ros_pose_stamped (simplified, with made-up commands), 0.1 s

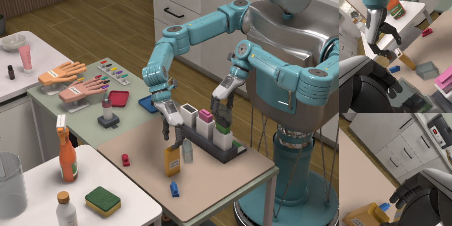R 653 2 149, 16 -1 -99, 7 100 0, 37, tips 15 21 125, 21 73 125, 4 73 126. L 460 41 190, -3 2 -100, -100 1 3, 26, tips 14 -26 124, 21 -67 125, 4 -67 125. Base. Camera 1556 1146 1279, -51 -64 -57, -77 63 -3
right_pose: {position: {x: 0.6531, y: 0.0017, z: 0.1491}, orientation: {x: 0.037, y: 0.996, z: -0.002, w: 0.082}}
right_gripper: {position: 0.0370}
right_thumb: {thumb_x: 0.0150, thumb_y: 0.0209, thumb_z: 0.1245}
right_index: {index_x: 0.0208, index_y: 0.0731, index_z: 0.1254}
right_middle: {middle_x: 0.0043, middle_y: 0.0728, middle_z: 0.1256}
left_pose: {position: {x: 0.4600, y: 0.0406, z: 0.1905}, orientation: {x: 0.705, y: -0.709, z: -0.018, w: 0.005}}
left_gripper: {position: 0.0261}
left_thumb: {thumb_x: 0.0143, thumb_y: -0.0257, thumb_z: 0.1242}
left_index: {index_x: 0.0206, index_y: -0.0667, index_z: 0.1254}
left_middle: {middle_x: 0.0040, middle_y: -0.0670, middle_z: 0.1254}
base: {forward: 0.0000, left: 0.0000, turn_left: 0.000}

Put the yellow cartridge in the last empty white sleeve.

right_gripper: {position: 0.0369}
right_thumb: {thumb_x: 0.0152, thumb_y: 0.0215, thumb_z: 0.1245}
right_index: {index_x: 0.0216, index_y: 0.0727, index_z: 0.1254}
right_middle: {middle_x: 0.0043, middle_y: 0.0729, middle_z: 0.1255}
left_pose: {position: {x: 0.4585, y: 0.0411, z: 0.1849}, orientation: {x: 0.705, y: -0.709, z: 0.008, w: -0.003}}
left_gripper: {position: 0.0115}
left_thumb: {thumb_x: 0.0151, thumb_y: -0.0418, thumb_z: 0.1202}
left_index: {index_x: 0.0209, index_y: -0.0568, index_z: 0.1230}
left_middle: {middle_x: 0.0043, middle_y: -0.0615, middle_z: 0.1238}
base: {forward: -0.0001, left: 0.0002, turn_left: 0.000}
